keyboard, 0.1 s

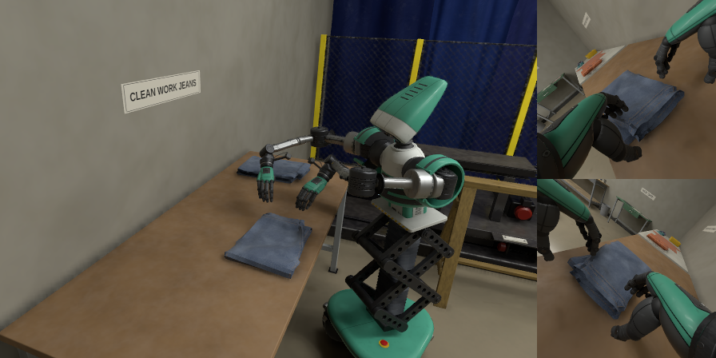R 38 717 1497, 11 98 -19, -10 -18 -98, 73, tips 14 3 125, 21 91 126, 4 91 126, -12 91 122, -28 93 108. L 186 716 1427, -21 98 -6, 66 19 73, 71, tips 15 -4 124, 21 -90 125, 4 -90 125, -13 -91 122, -27 -92 108. Base. Camera 1620, 1 39 92, 100 -4 0

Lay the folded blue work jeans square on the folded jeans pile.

R> f4 s4 z6 L> a2 f4 s2 z7 little 0 -1 -1
